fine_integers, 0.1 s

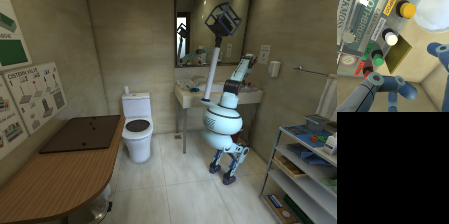R 640 330 70, 16 34 -93, 38 85 38, 92, tips 0 28 108, 58 34 147, -58 33 147. Base. Camera -1189 -804 516, 49 77 -41, 84 -55 -2
63967,33042,6983,6235,29351,5742,9191,0,2762,10777,5824,3403,14663,-5785,3340,14650,0,0,0

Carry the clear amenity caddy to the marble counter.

63392,32699,7383,6228,29348,5751,6745,0,1562,12177,3524,2003,14663,-3485,2040,14650,-19,-13,1
